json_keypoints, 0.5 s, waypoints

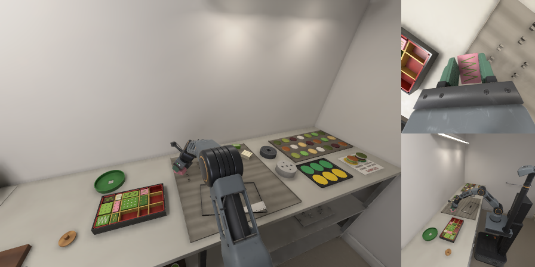R 668 58 95, 40 35 -85, 68 -73 1, 42. Base. Head -18 31. Camera 26 138 691, 81 -27 -51, -31 -95 0
{"arm": {"points": [620.2, 16.2, 196.9, 646.8, 81.1, 94.8, 688.6, 35.9, 95.5]}, "base": [0.0, 0.0, 0.000], "head": [-0.318, 0.540]}

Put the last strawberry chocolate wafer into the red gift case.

{"arm": {"points": [524.1, 102.6, 194.2, 508.4, 178.0, 97.4, 566.8, 165.7, 96.8]}, "base": [0.1, 0.0, 0.000]}
